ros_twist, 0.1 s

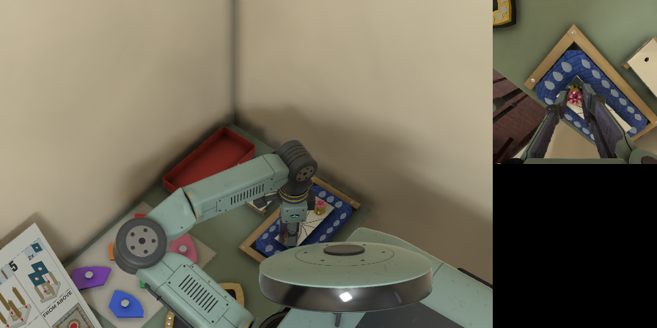R 434 -324 53, 0 0 -100, 64 -76 0, 25. Base. Camera -103 618 1559, 37 -53 -76, -81 -58 1

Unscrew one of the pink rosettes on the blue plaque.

twist: {linear: {x: 0.000, y: 0.000, z: 0.000}, angular: {x: 0.00, y: 0.00, z: -0.14}}
gripper: {position: 0.035}
cmd_vel: {linear: {x: 0.000, y: 0.000}, angular: {z: 0.00}}
